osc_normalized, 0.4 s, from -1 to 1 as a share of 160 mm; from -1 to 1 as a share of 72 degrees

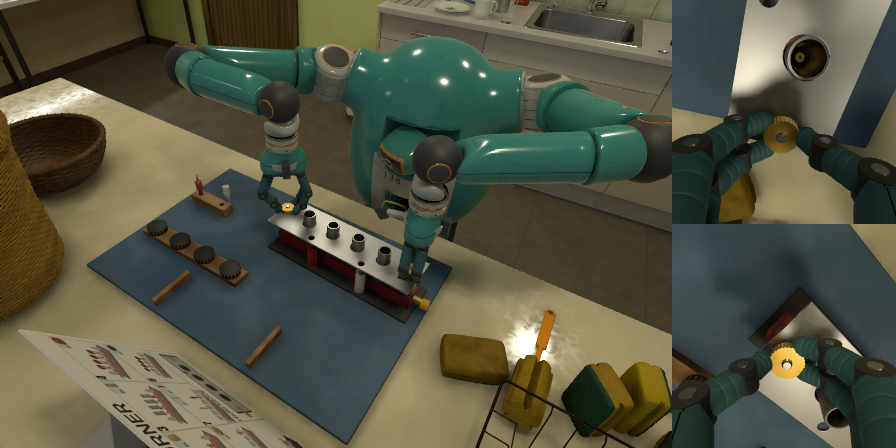R 348 -233 110, 1 0 -100, -51 86 0, 15, tips 0 -17 144, 12 14 146, -12 16 146. L 431 54 110, -1 0 -100, -100 7 1, 15, tips 0 17 144, 12 -16 146, -12 -14 146. Base. Camera 970 66 683, -71 -21 -67, -31 95 2

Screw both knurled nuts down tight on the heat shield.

[0.000, 0.000, 0.000, -0.002, 0.001, -0.005, 0.84, 0.000, -0.194, 0.106, 0.000, 0.154, 0.073, 0.000, 0.161, 0.069, -0.004, 0.003, 0.000, 0.003, -0.001, -0.001, 0.84, 0.000, 0.199, 0.106, 0.000, -0.175, 0.078, 0.000, -0.150, 0.071, 0.000, 0.000, 0.000]
